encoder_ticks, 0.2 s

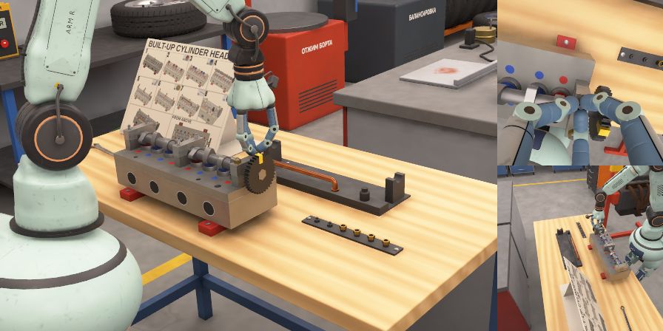R joints 34 6 123 7 44 82, 302 -207 167, 0 -1 -100, -51 -86 0, 6, tips 0 -10 145, 10 3 145, -10 7 146. Torso joints 244. Base. Camera -794 -884 655, 78 50 -38, 51 -86 -6
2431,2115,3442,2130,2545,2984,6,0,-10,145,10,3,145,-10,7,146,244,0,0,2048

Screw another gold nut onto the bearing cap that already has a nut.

2432,2119,3443,2137,2542,3309,0,0,-10,145,6,3,144,-7,3,145,244,0,0,2048
